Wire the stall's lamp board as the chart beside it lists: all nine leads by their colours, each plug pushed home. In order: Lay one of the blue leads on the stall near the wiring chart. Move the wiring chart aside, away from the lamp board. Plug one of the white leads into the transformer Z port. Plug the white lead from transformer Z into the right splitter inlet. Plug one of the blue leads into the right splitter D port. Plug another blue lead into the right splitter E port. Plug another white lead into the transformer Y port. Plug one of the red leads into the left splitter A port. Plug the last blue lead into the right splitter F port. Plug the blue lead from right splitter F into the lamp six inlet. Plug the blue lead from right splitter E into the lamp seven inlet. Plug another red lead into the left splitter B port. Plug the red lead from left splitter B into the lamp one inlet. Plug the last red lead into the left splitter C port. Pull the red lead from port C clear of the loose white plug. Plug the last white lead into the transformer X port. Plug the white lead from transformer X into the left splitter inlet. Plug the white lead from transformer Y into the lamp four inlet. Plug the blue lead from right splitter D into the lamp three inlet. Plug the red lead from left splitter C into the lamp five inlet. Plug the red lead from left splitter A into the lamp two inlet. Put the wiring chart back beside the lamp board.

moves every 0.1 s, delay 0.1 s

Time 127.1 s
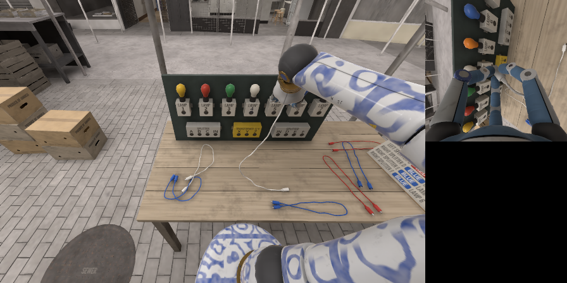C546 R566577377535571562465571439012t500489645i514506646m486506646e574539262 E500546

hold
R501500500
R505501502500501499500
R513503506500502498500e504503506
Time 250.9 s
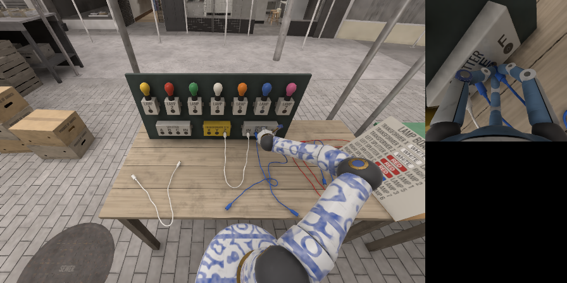C546 R578666425524556579525576439009t500491644i513505646m486506646e602597313 E500546

Rt500503498i488496494m512495494
R500500502501501500500t500504498i487495494m513494494
R499500503
R499499504
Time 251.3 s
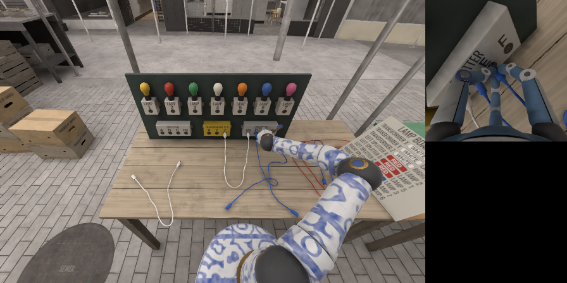C546 R578666425525555579524576440009t500492644i513505646m486506646e601597313 E500546

R499499505
R500500505
R500500505
R500500505
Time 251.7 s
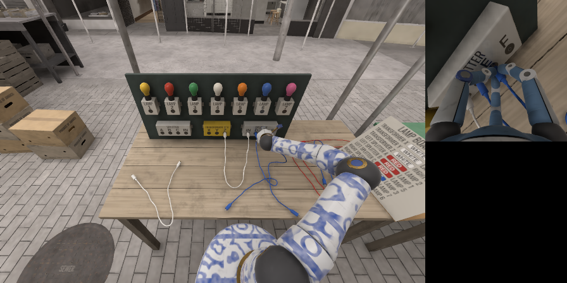C545 R578665426525556579524576439008t500493643i513505646m486507646e601597314 E500546

hold
hold
R500501502
R500500500t500497501i492498496m508496496
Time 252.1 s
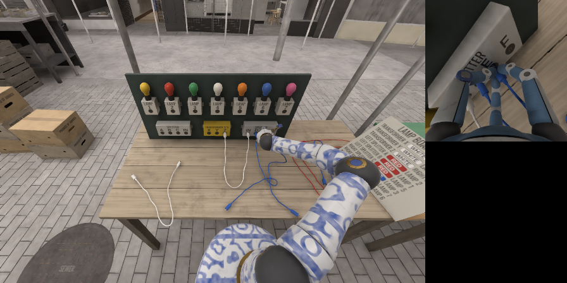C545 R578665426525555579524576440008t500493643i513504646m486507646e601597314 E500546

Rt500489502i502504499m499502499
R500500501t500483503i508508500m493506500
Ri509509501m492506501
R500501500501500500500i508507501m492505501
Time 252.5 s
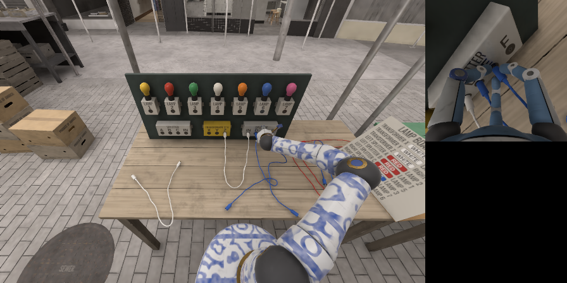C546 R578665426525555580524576440026t500481645i520512646m481511646e601597313 E500546

R501502499505498500500t500492502i504503501m493504501
R502504497510496499500t500492502i501500500m494503500
R502506496512495499500t500492503
R502506496513495499500t500493502m497502500
